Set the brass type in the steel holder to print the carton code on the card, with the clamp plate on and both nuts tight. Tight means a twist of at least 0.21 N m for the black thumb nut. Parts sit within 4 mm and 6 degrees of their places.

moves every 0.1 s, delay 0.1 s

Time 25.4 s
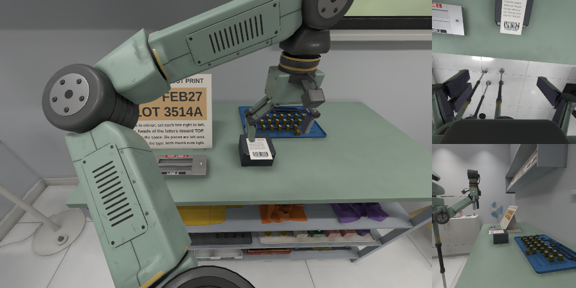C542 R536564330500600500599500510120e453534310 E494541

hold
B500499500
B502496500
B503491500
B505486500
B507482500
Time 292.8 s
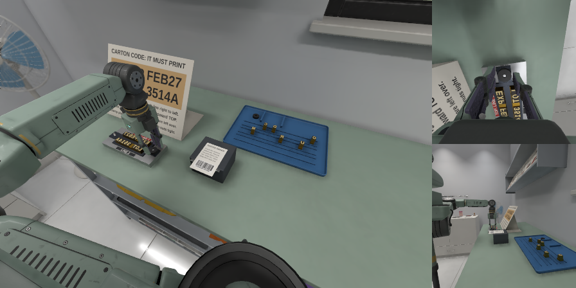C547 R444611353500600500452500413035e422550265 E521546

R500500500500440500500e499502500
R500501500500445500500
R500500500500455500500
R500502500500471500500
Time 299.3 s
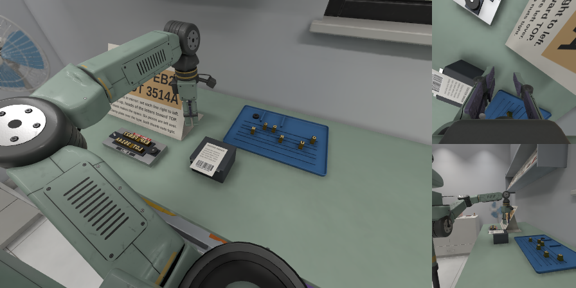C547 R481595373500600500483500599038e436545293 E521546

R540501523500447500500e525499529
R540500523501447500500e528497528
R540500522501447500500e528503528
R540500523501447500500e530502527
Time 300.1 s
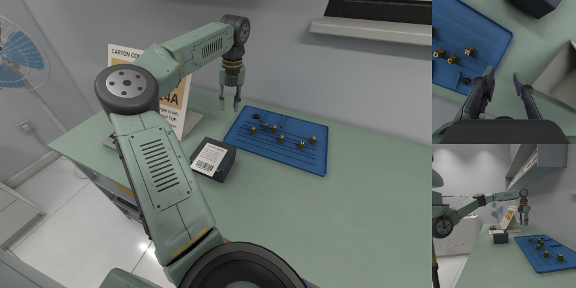C547 R515596392500600499401500488038e462544317 E521546

R540513523501447500500
R540518523500447500500
R541522523500447499500
R538523522501450500500
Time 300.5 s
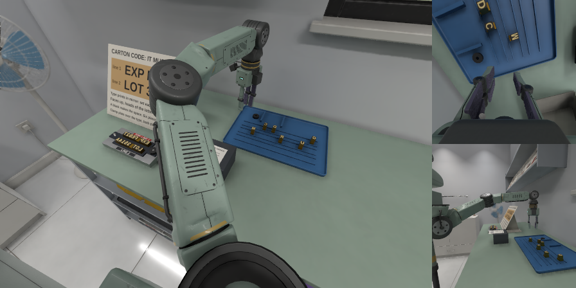C547 R531601402500600499437499422038e479545326 E521546

R532522519501457500500
R526520515501465500500
R518517511501476500500
R510511506501486500500
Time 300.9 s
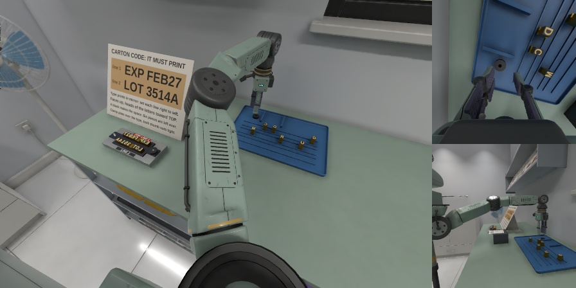C547 R544610409500600499490499401038e496551332 E521546

R504505503501493500500
hold
hold
hold
hold
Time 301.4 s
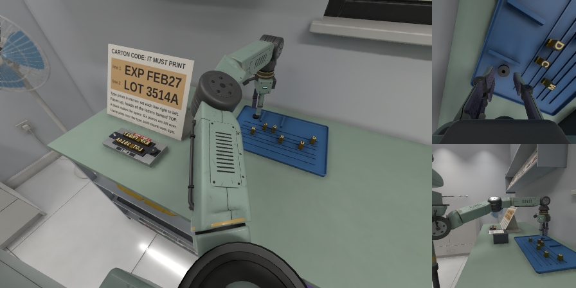C547 R546612410500600500499500400038e499553333 E521546

R500506500500504500500
R501512501500508500500
R501515501
R500514500
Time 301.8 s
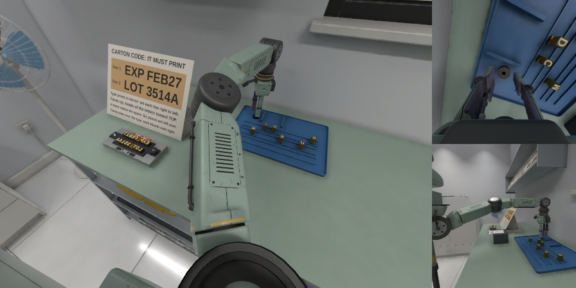C547 R546615410500600500492500400038e499555333 E521546

R500512500
R500509500
R501506500
R500503500500500500481
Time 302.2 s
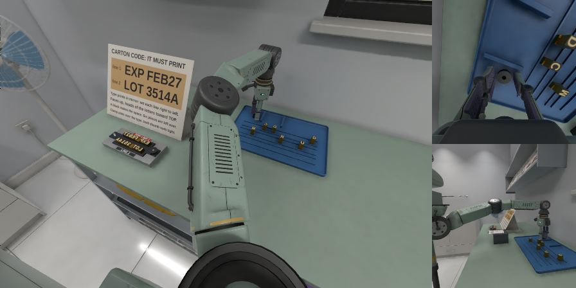C547 R546620410500600500492500400038e498557334 E521546

hold
hold
hold
hold
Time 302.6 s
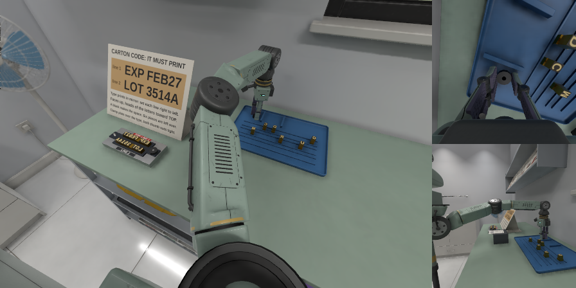C547 R546620410500600500492500400028e498557334 E521546

hold
R500498500
R500486500
R500474500
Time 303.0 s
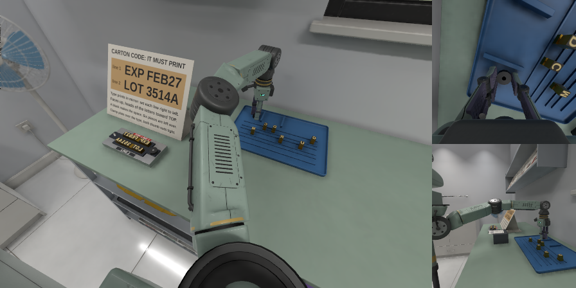C547 R546620410500600500492500400027e498557334 E521546

R500467500
R499469499
R493472495
R485476489
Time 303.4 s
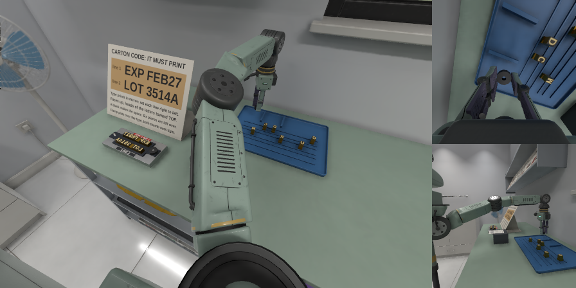C547 R546607410500600500492500400027e500552332 E521546

R472481479
R462485471e445486483
R451490465499499500500e433497479
R446494462e432502475
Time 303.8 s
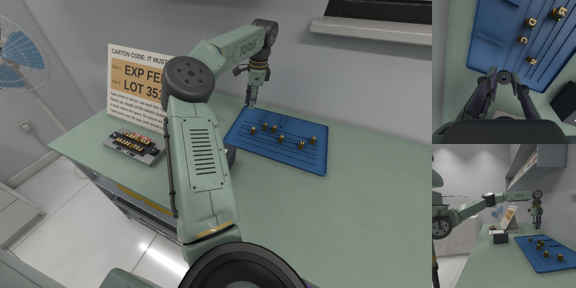C547 R534599401500600501492501400027e485544327 E521546

R443498461499499500500e434507471
R442499462499499500500e440506467
R439500465
R439500468498498500500
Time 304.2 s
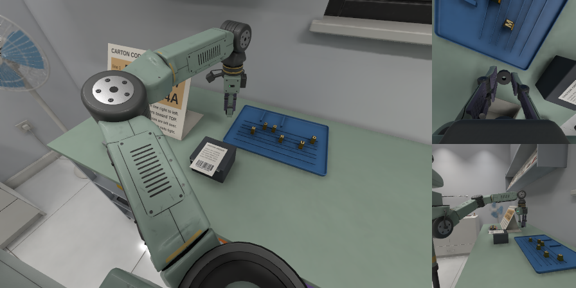C547 R510598385500600502493502400027e457546315 E521546

R437501471
R436501475
R434501479499499500500
R433501482
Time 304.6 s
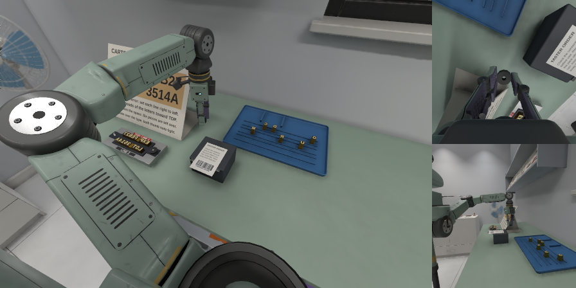C547 R484598374500600501495501400027e440545298 E521546

R432500487
R433500492500499500500
R433502496
R433504499500498501500
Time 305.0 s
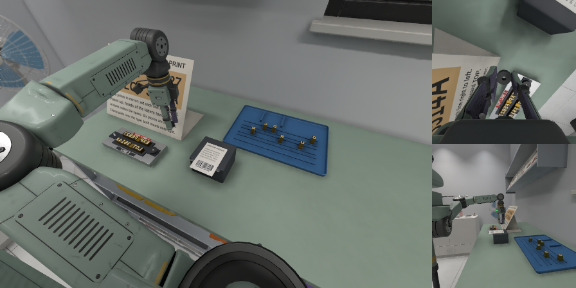C547 R456598369501600500497500400027e430547284 E521546

R433508503
R432512505500499501500
R433515508500499501500
R433517509
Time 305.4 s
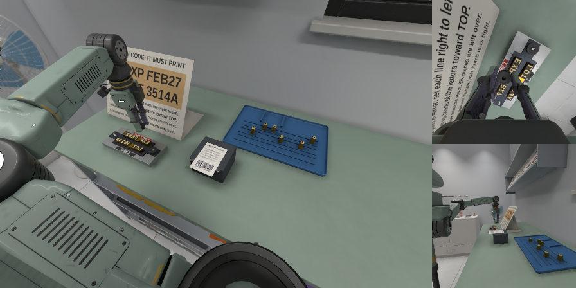C547 R428602370501600500498500400027e427551280 E521546

R440517510500499501500
R451517509
R464513507
R476511505
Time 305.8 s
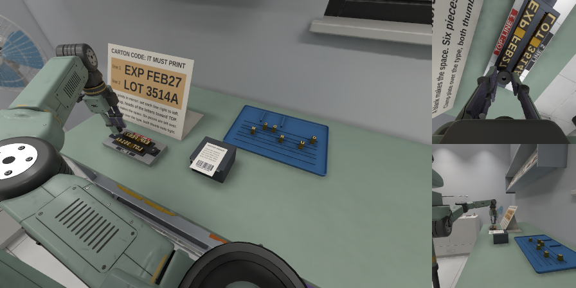C547 R405608374501600499499499400027e428558287 E521546

R488505504
R495502502
hold
hold
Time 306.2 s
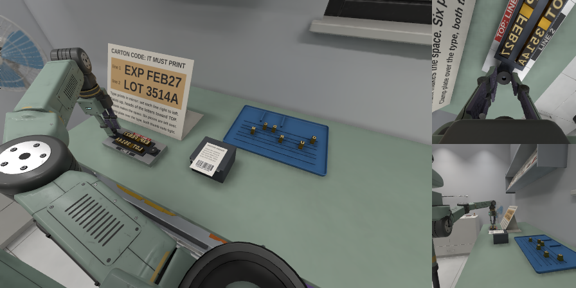C547 R400610375500600500499500400027e429560290 E521546

hold
R501501500
R501503500
R501504500
R500504500
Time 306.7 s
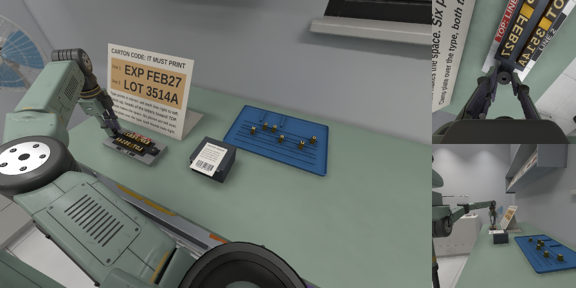C547 R400611375500600500499500400027e429560290 E521546

R500504500
R500504499
R500505500500499500500
hold
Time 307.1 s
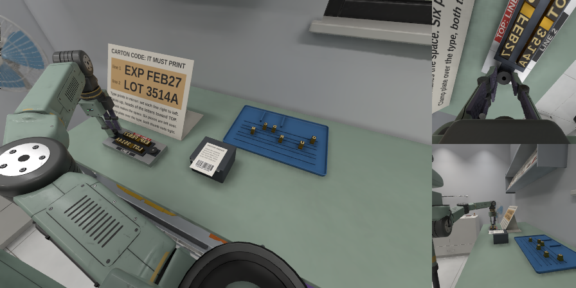C547 R400612375500600500499500400027e428560289 E521546

R500502500
R500501501
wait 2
R500500501501514500500
R500500501501530500500
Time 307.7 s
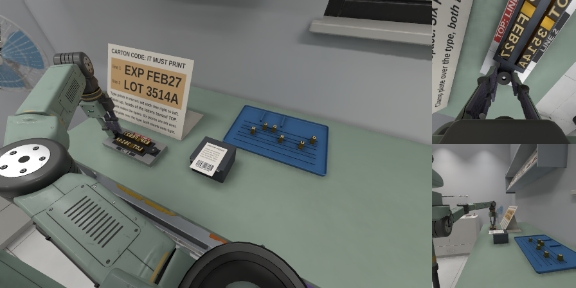C547 R400613374500600500500500400027e428561289 E521546

R500500501501546500500
R500500501501556500500
R500500501501562500500
R500500501501564500500
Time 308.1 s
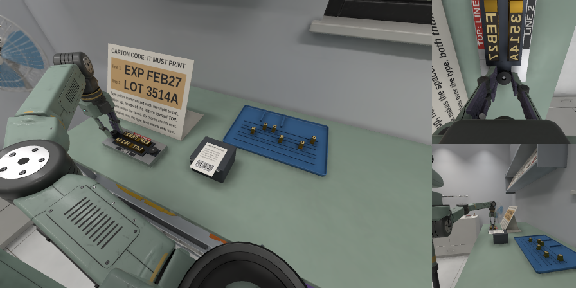C547 R400613374500600500445500416027e428562289 E521546

R500500502501564500500
R500500502501563500500
R500500502501564500500
R500500502501564500500
